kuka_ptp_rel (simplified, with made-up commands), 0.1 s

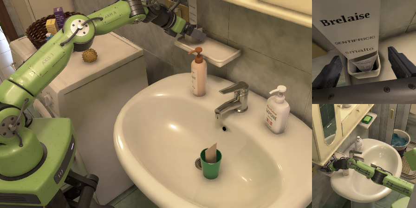R joints -62 68 -49 38 -26 22 -132, 513 539 1006, 64 47 -61, 59 -81 0, 94. Torso joints 183. Camera 545 -532 1561, -15 75 -64, 99 11 -10

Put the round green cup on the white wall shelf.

PTP_REL {A1 -3.78, A2 -2.53, A3 -2.42, A4 7.70, A5 -0.03, A6 -3.00, A7 -0.99}
